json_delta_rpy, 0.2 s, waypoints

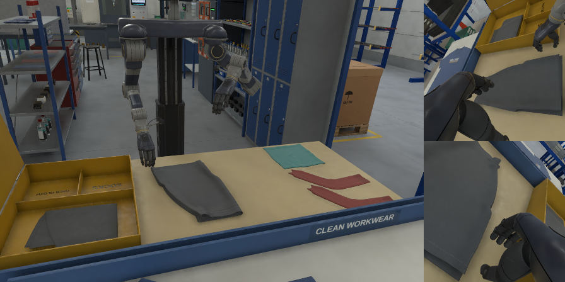R 314 -181 74, 0 0 -100, 99 13 0, 45, tips 15 17 125, 21 77 125, 4 76 126, -13 77 122, -28 79 109. L 331 169 333, 0 0 -100, -64 77 0, 96, tips 15 12 123, 21 -105 124, 4 -106 125, -13 -106 121, -27 -101 104. Base. Camera 1687 -327 809, -86 29 -41, 30 95 4

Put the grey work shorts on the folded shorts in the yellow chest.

{"right": {"position": {"x": 0.8, "y": 1.2, "z": 7.5}, "thumb": {"thumb_x": -0.1, "thumb_y": -0.3, "thumb_z": 0.0}, "index": {"index_x": 0.0, "index_y": -0.3, "index_z": 0.1}, "middle": {"middle_x": 0.0, "middle_y": -0.7, "middle_z": -0.4}, "ring": {"ring_x": 0.0, "ring_y": -0.2, "ring_z": 0.0}}, "left": {"thumb": {"thumb_x": 0.1, "thumb_y": 0.0, "thumb_z": 0.1}, "index": {"index_x": -0.1, "index_y": -0.2, "index_z": 0.0}, "middle": {"middle_x": 0.1, "middle_y": -0.6, "middle_z": -0.1}, "ring": {"ring_x": 0.0, "ring_y": -0.2, "ring_z": 0.0}, "little": {"little_x": -0.5, "little_y": -3.0, "little_z": -1.5}}, "base": {"forward": 0.1, "left": 0.1, "turn_left": 0.0}}
